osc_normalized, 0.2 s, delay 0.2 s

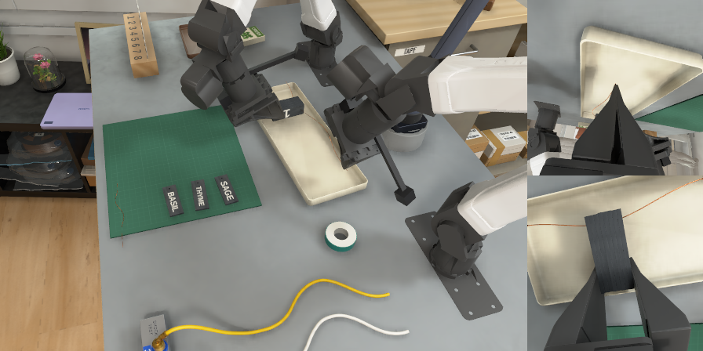R 240 -98 42, -38 -2 -92, -11 99 2, 31. L 170 94 51, 8 -52 -85, 99 16 0, 0. Camera 476 586 640, -20 -64 -74, -96 28 1

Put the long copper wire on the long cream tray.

[0.004, -0.006, -0.044, -0.002, 0.006, -0.001, 0.24, -0.003, 0.006, -0.051, -0.004, -0.002, -0.002, 1.00]
